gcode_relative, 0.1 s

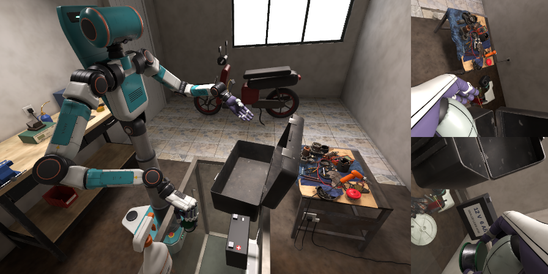R 451 -420 102, 18 -42 -89, 98 17 12, 19, tips 15 17 122, 15 69 123, 7 33 70, -8 29 64, -17 31 57. L 604 190 264, 65 -75 -12, -42 -48 77, 93, tips 15 10 122, 21 -103 119, 4 -105 123, -13 -106 119, -28 -102 98. Camera 674 -794 757, -27 79 -55, 96 26 -9

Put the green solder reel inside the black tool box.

T1 G91 G1 X3.8 Y4.7 Z15.8 A0.5 B0.1 C-1.8 S3.5
